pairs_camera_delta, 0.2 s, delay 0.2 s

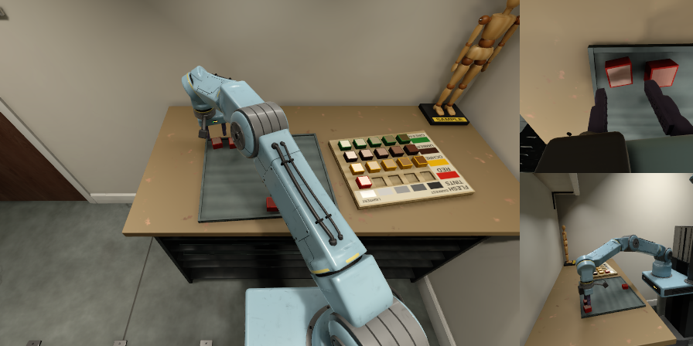R -176 -135 874, 0 63 78, 96 -21 17, 46. Base. Camera 663, 0 -63 -78

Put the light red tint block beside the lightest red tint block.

position x=-1 y=+10 z=+14 rotation rx=+0.0 ry=-0.3 rz=-0.4 | base forward=+0 left=+0 turn_left=+0.0
